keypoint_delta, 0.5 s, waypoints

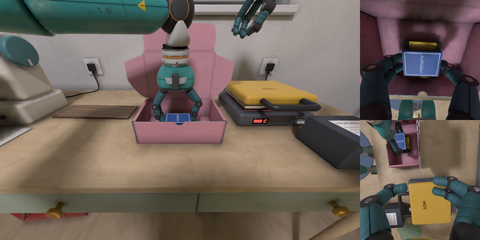R 170 -24 398, -30 95 1, 2 0 100, 46, tips 0 -32 129, 12 31 130, -12 31 130. L -10 178 309, 0 100 8, 100 0 1, 72, tips 0 49 145, 12 -41 147, -12 -40 147. Base. Head 0 31. Camera 989, 0 52 85, 100 0 0

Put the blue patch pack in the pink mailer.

R500500500500500505500500496t500500500i500500500m500500500 L500501500511501500488501500t500503500i500492500m500492500 B500500500
